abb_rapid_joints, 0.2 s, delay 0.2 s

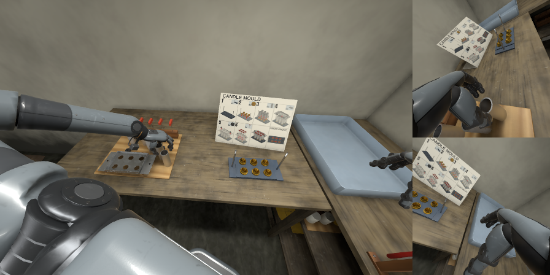R joints 2 90 6 130 74 -66 36, 514 -329 298, 0 -1 -100, 99 15 -1, 96, tips 17 -13 122, 29 106 123, 6 107 125, -18 107 121. L joints 39 120 -72 128 121 -16 -31, 414 421 130, 0 0 -100, -87 49 0, 49, tips 17 -14 124, 27 -80 125, 6 -79 125, -13 -40 67. Torso joints 628. Base. Head 27 45. Camera 122 37 646, 63 32 -70, 46 -89 0
T_ROB_R: MoveAbsJ [1.6,89.6,5.9,130.0,73.6,-65.5,35.5], vmax, fine, tool0;
T_ROB_R: g_MoveTo 96.0;
T_ROB_R: Set_thumb [16.9,-12.7,121.9];
T_ROB_R: Set_index [29.1,106.0,123.5];
T_ROB_R: Set_middle [5.6,107.1,124.6];
T_ROB_R: Set_ring [-18.0,106.9,121.1];
T_ROB_L: MoveAbsJ [38.9,120.4,-72.1,127.7,120.5,-16.0,-31.2], vmax, fine, tool0;
T_ROB_L: g_MoveTo 48.7;
T_ROB_L: Set_thumb [16.9,-14.2,123.7];
T_ROB_L: Set_index [26.5,-79.5,124.8];
T_ROB_L: Set_middle [5.6,-79.3,124.7];
T_ROB_L: Set_ring [-13.1,-40.2,66.9];
Set_torso [628.1];
Set_base [0.0,0.0,0.0];
Set_head [27.1,44.6];

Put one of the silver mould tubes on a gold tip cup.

T_ROB_R: MoveAbsJ [1.5,89.5,6.1,130.0,73.6,-65.5,35.5], vmax, fine, tool0;
T_ROB_R: Set_thumb [16.8,-12.7,121.9];
T_ROB_R: Set_index [29.1,105.9,123.5];
T_ROB_R: Set_middle [5.6,107.0,124.6];
T_ROB_R: Set_ring [-18.0,106.8,121.1];
T_ROB_L: MoveAbsJ [36.4,117.6,-72.5,126.7,116.4,-13.3,-29.0], vmax, fine, tool0;
T_ROB_L: Set_thumb [16.8,-14.2,122.9];
T_ROB_L: Set_index [26.7,-79.4,124.8];
T_ROB_L: Set_middle [5.6,-79.5,124.7];
T_ROB_L: Set_ring [-13.1,-40.2,66.2];
Set_base [0.0,0.1,0.0];
